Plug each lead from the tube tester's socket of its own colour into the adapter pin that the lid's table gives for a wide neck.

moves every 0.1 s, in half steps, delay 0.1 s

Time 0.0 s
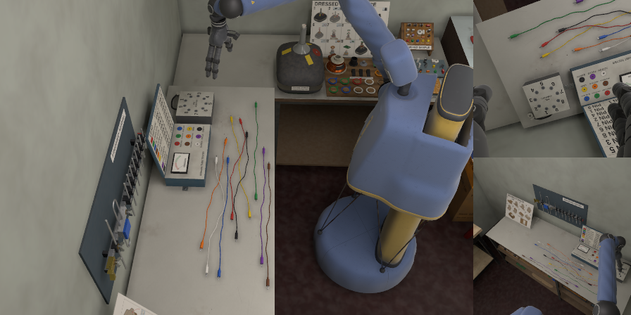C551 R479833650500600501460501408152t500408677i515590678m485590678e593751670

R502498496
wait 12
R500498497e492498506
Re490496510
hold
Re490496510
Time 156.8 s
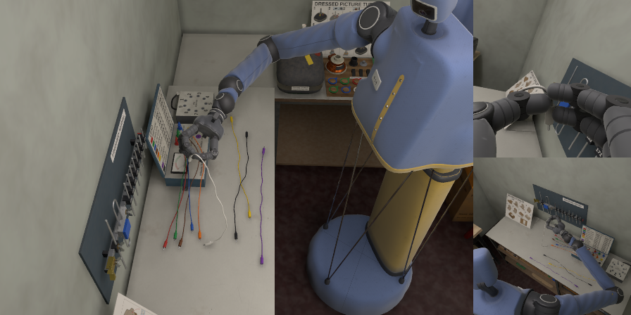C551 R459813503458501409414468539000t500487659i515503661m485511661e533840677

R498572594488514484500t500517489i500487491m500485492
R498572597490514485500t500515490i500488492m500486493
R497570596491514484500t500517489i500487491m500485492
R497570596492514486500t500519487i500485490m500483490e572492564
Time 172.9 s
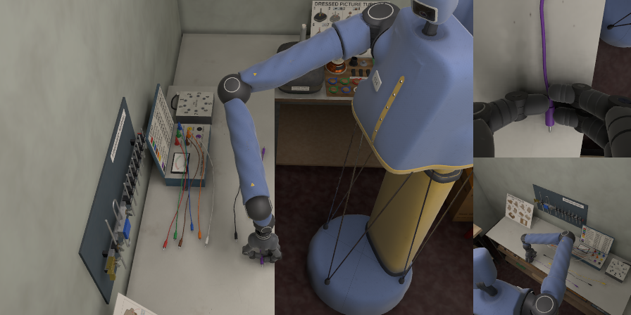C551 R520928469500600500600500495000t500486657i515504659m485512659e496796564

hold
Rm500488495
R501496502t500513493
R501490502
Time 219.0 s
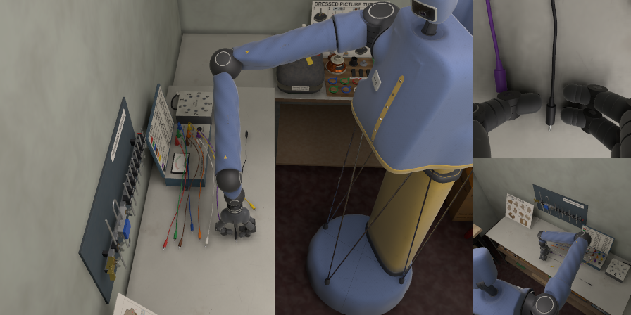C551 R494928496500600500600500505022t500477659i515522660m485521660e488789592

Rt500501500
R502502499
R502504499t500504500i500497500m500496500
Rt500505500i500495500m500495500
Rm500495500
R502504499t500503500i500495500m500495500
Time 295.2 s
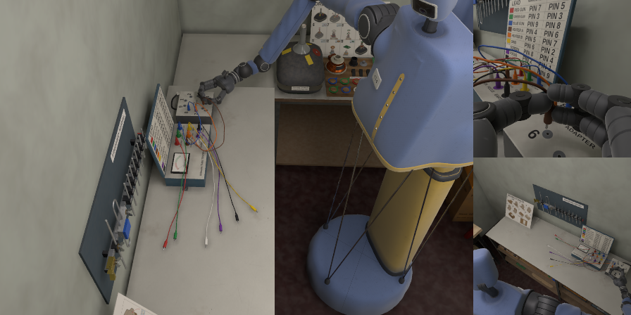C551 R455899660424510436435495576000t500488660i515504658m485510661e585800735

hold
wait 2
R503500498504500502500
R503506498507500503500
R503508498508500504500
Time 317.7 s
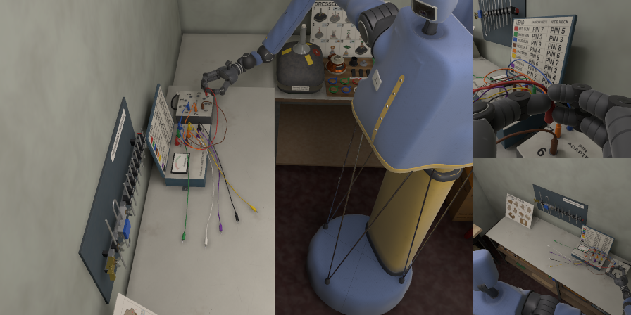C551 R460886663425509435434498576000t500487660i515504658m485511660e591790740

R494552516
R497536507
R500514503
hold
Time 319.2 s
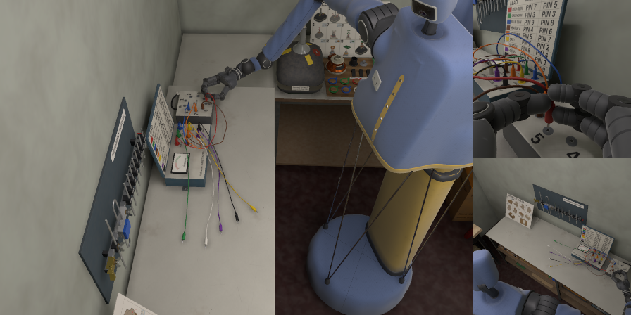C551 R458901668424510435435496576000t500487660i515504658m485511660e593802737

R498504494
R497506492
R498506494
R500506497
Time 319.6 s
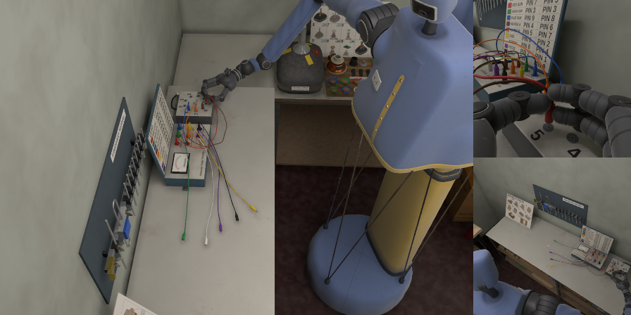C551 R458903668424511436435496576000t500487660i515504658m485511660e593804736

R503506500
R503508500
R503510500
R504512499
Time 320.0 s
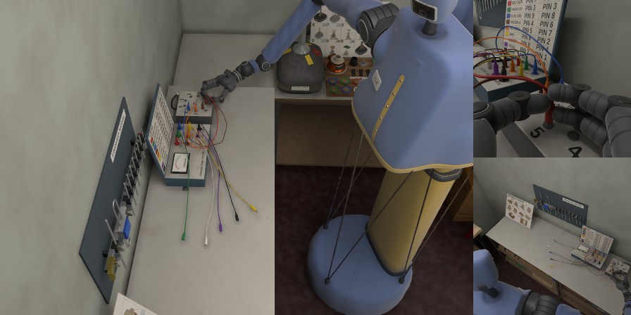C551 R458905667424511436435496576000t500487660i515504658m485511660e593806736

R504512499
R504516499
R504518499
R504518499
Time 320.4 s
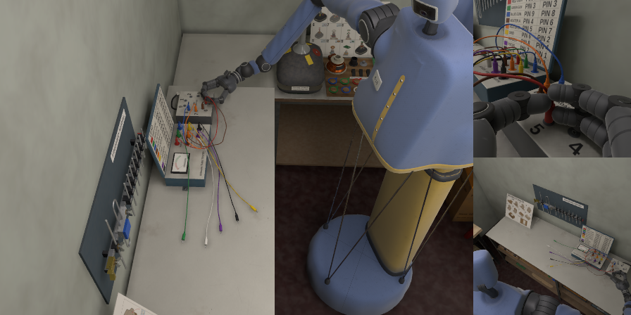C551 R457906667424511436435496576000t500487660i515504658m485511660e593808735

hold
hold
R506510501t500515490i500493495m500486493
R506504501t500507494i500501498m500494496
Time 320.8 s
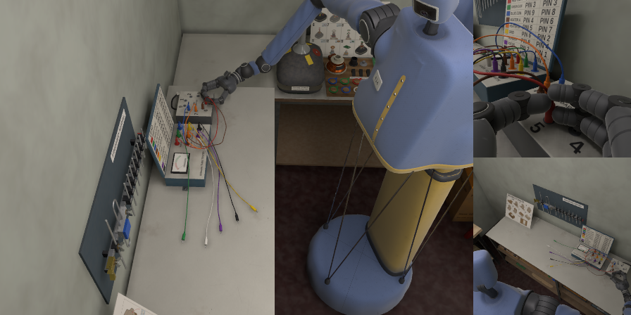C551 R457907667424511436435495576000t500487660i515504658m485511660e593809735

Rt500495499i500512501m500505499
R508504501t500490499i500517502m500510500
R520498511t500489499i500516502m500512500
R535480515501500502500i500509501m500508501
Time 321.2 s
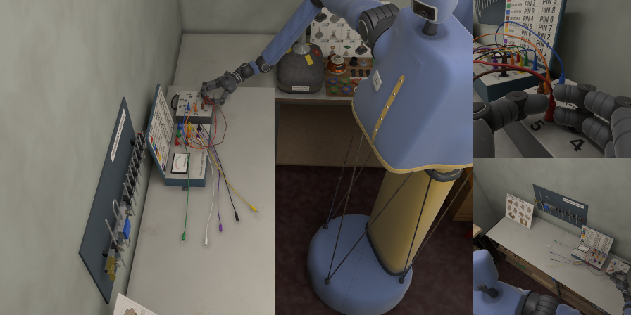C551 R458908668424512436435496576008t500483659i515513659m485514659e593809735

R557462497506498501500t500498500i500503500m500503500
R571452465510494503500
R567454421516486506500
R555464387523478508500
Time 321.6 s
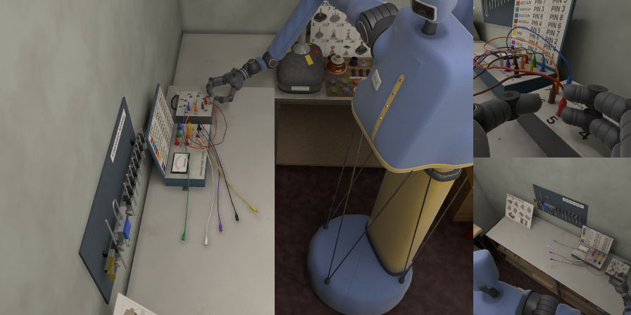C551 R468901667425514435434492575023t500477658i515522660m485522660e594796739

R543474374525470511500
R535482372528464515500
R528486377529458521500
R524488382530452525500
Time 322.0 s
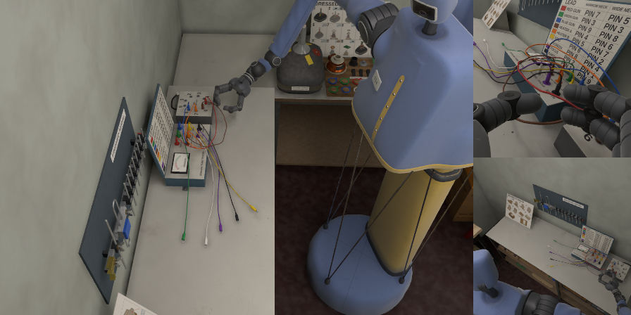C551 R478896642437521425423475558022t500477659i515522660m485522660e591788740

R521490387530446528500
R518492394529446531500e467528484
R514494406526448530500e466538480
R512494413525448531500
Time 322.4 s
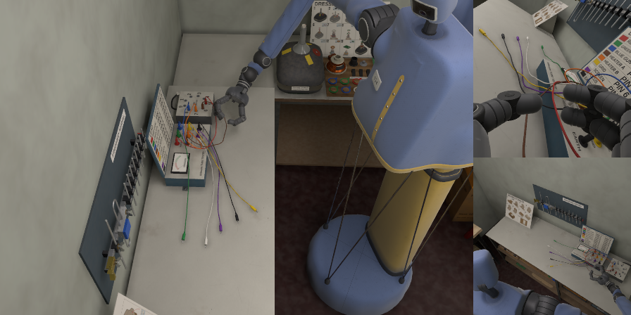C551 R483895618461528412416449522022t500477659i515522660m485522660e586792738

R510494421522450531500
R510496427520452532500
R508496428519454533500
R507498431519454533500
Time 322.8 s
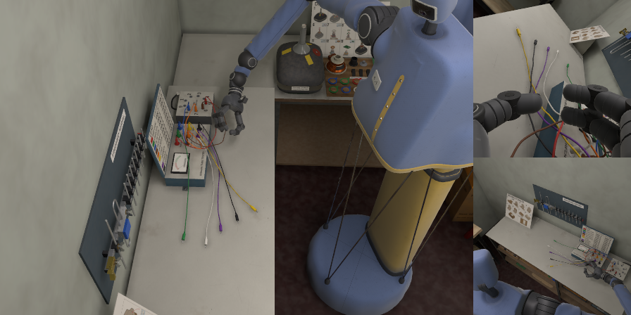C551 R486895601485536408430430484022t500477659i515522660m485522660e578800733

R506498432520452535500
R507496431518450536500
R506496429517450537500
R507498427518450539500
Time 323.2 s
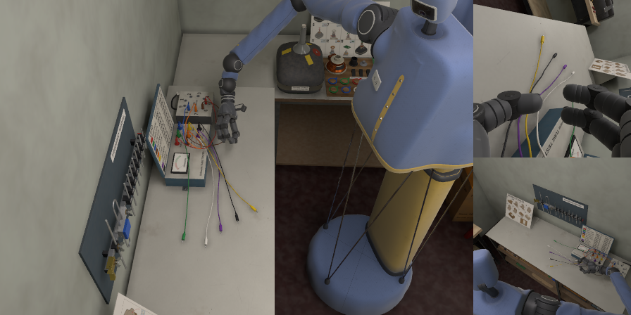C551 R488896587505546412461420456022t500477659i515522660m485522660e565808725

R509498423519446541500
R510498421518444543500
R509500420520442545500
R509500420521442544500
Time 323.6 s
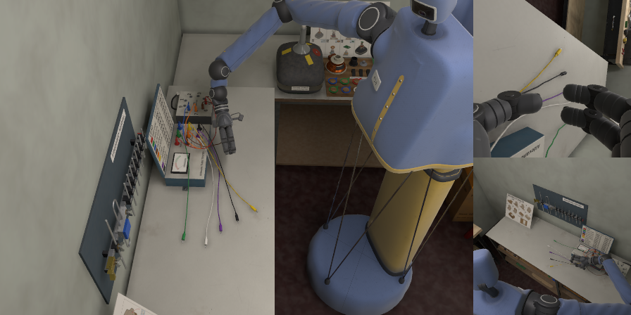C551 R489896572521560423506421439022t500477659i515522660m485522660e548813712

R511500419520442542500e401500409
R513502418519442541500e405498403
R513504418522442541500e406496395
R514504416522442541500e409494386
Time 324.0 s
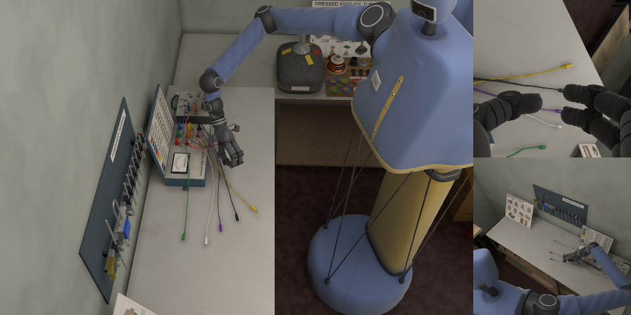C551 R491898555528577443555439443022t500477659i515522660m485522660e528814693

R513504415523442540500e410488377
R515508414525442539500
R516510408527442538500
R515512411527446535500
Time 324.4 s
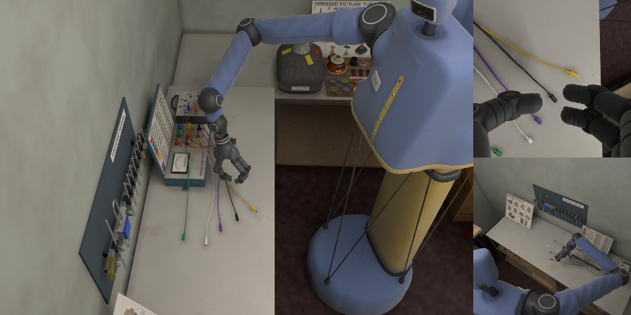C551 R494900539522592468589468468022t500477659i515522660m485522660e510813668

R516514415525452529500e437474349
R514518424523458525500e441448358
R514518434521466522500e449436369
R510520449517474517500e464446391
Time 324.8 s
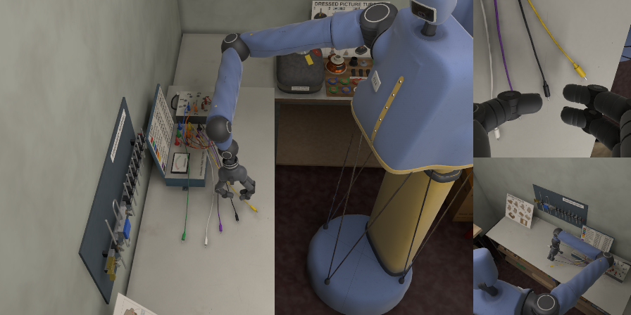C551 R496904522508599491600492500022t500477659i515522660m485522660e495806636

R509520464510486510500e481468428
R505518479503494505500e491482463
R504510492e498496487
hold
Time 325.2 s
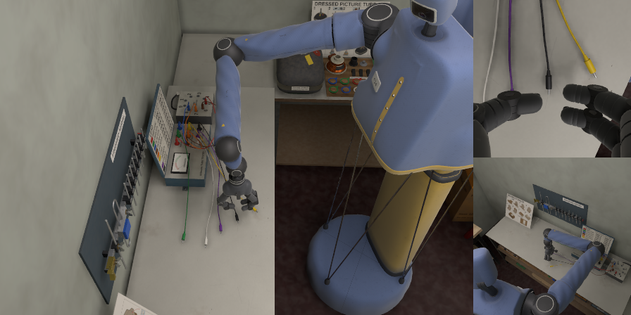C551 R497909514500600499599500512022t500477659i515522660m485522660e490798619

hold
hold
hold
R500508503e500498503
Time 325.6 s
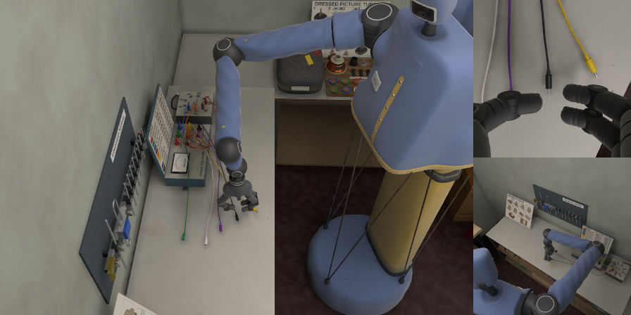C551 R497909514500600499599500512022t500477659i515522660m485522660e490798619

R497520510500498500500e497488502
R493536515500494500500e493476497
R492548516500492500500e493472493
R494552512501494502500e497490492
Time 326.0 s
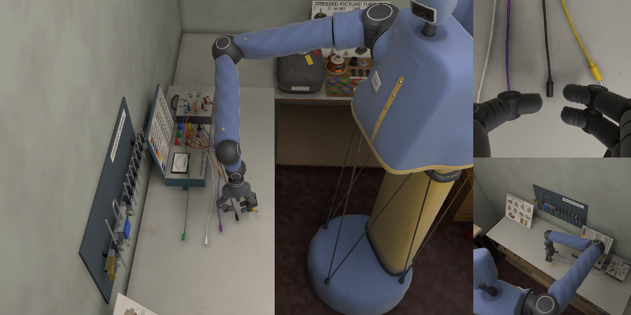C551 R496915516500600500599500515022t500477659i515522660m485522660e489795618

R497546507501494502500e503512493
R502536503e504520499
R501522502
R502508499
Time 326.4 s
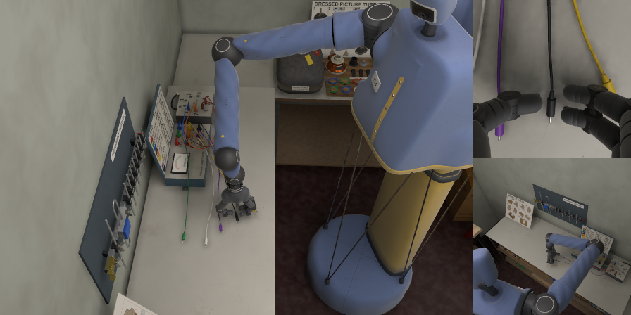C551 R495925518500600500598500518022t500477659i515522660m485522660e489795617

R503502498500500500500
hold
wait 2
R503498500
R504500502
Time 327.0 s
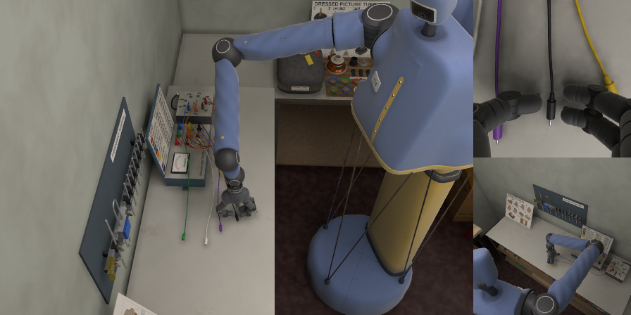C551 R495926518500600500598500518022t500477659i515522660m485522660e489796616

R503504500
R503504500
R502504499
R502504499
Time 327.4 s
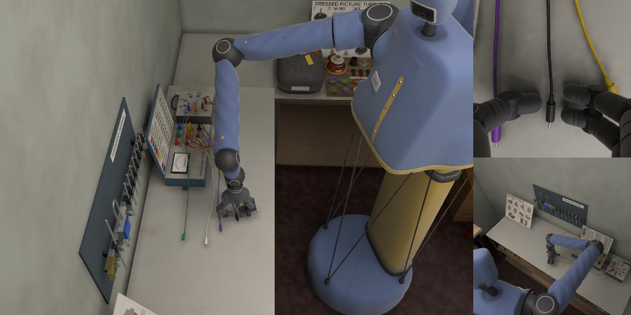C551 R495927518500600500598500518022t500477659i515522660m485522660e489797617

R503506498
R502506499
R502504499
R502498499
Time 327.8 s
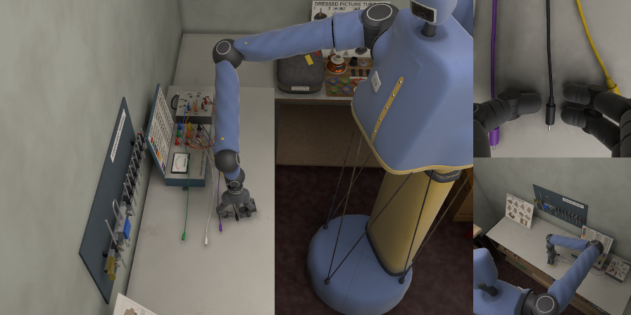C551 R495928518500600500598500518022t500477658i515522660m485522660e490797616

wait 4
Rt500499501
hold
R503502500
R503504500t500505500i500495500m500496500
hold
Rm500496500
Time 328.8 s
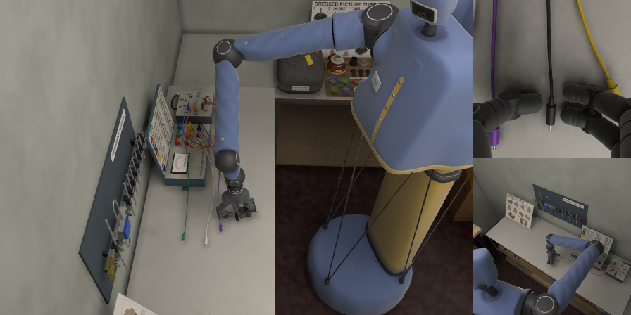C551 R495928518500600500598500518018t500479658i515520660m485520660e490798617

Rt500503501i500496501m500496501
Ri500496501m500496501
Rt500502501i500496501m500496501
Rt500503500i500495500m500495500
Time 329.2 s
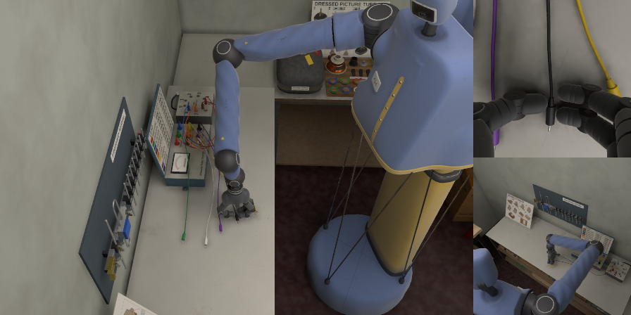C551 R495928518500600500598500518009t500483658i515515660m485515660e490798617

Rt500503500i500495500m500495500
Rt500499500i500495500m500499500
Ri500495500m500501500
Ri500495500
